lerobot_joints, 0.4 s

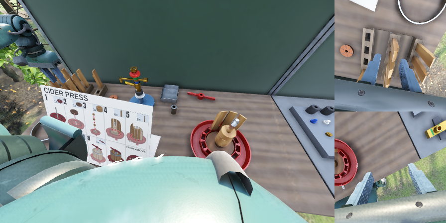R joints 136 94 -108 127 -84 102 34, 338 -391 312, 27 0 -96, 0 -100 0, 66. L joints 121 87 -120 65 -89 92 -6, 351 671 197, -1 0 -100, -29 96 0, 36. Torso joints 393. Base. Head 22 50. Camera 100 29 536, 59 24 -77, 37 -93 0
{"right_j1.pos": 136.3, "right_j2.pos": 93.5, "right_j3.pos": -107.7, "right_j4.pos": 126.7, "right_j5.pos": -83.5, "right_j6.pos": 101.6, "right_j7.pos": 34.3, "right_grip.pos": 60, "left_j1.pos": 121.2, "left_j2.pos": 87.2, "left_j3.pos": -120.1, "left_j4.pos": 65.2, "left_j5.pos": -89.4, "left_j6.pos": 92.0, "left_j7.pos": -5.5, "left_grip.pos": 33, "t1.pos": 393.2, "forward.pos": 0.0, "left.pos": 0.0, "turn_left.pos": 0.0, "pan.pos": 21.7, "tilt.pos": 50.4}

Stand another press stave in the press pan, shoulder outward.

{"right_j1.pos": 136.3, "right_j2.pos": 93.5, "right_j3.pos": -107.7, "right_j4.pos": 126.7, "right_j5.pos": -83.5, "right_j6.pos": 101.6, "right_j7.pos": 34.3, "right_grip.pos": 60, "left_j1.pos": 119.2, "left_j2.pos": 86.6, "left_j3.pos": -120.9, "left_j4.pos": 62.9, "left_j5.pos": -88.5, "left_j6.pos": 89.6, "left_j7.pos": -5.8, "left_grip.pos": 33, "t1.pos": 393.2, "forward.pos": -0.2, "left.pos": -0.1, "turn_left.pos": 0.0, "pan.pos": 21.7, "tilt.pos": 50.3}
